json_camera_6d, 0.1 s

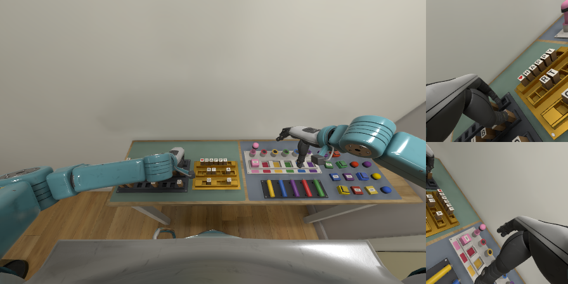R 272 31 508, 0 60 80, -29 -76 58, 96, tips 15 -12 123, 21 106 124, 4 106 125. L -132 101 602, 0 60 80, 1 80 -60, 11, tips 15 -28 124, 15 -65 126, 6 -44 70. Base. Head 0 53. Camera 625, 0 -61 -80
{"right": {"position": [0.272, 0.031, 0.508], "rotation": [-0.956, 0.237, -0.174, -0.294, -0.762, 0.577], "gripper": 0.096, "thumb": [0.015, -0.012, 0.123], "index": [0.021, 0.106, 0.124], "middle": [0.004, 0.106, 0.125]}, "left": {"position": [-0.132, 0.101, 0.602], "rotation": [1.000, -0.006, 0.003, 0.007, 0.797, -0.603], "gripper": 0.011, "thumb": [0.015, -0.028, 0.124], "index": [0.015, -0.065, 0.126], "middle": [0.006, -0.044, 0.070]}, "base": [0.000, 0.000, 0.000], "head": [0.001, 0.920]}

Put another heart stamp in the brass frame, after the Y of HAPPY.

{"right": {"position": [0.273, 0.031, 0.508], "rotation": [-0.956, 0.237, -0.174, -0.294, -0.762, 0.577], "gripper": 0.096, "thumb": [0.015, -0.012, 0.123], "index": [0.021, 0.106, 0.124], "middle": [0.004, 0.106, 0.125]}, "left": {"position": [-0.141, 0.116, 0.616], "rotation": [1.000, -0.006, 0.005, 0.008, 0.796, -0.605], "gripper": 0.011, "thumb": [0.016, -0.028, 0.124], "index": [0.015, -0.065, 0.126], "middle": [0.006, -0.044, 0.071]}, "base": [0.000, 0.000, 0.000], "head": [0.001, 0.920]}
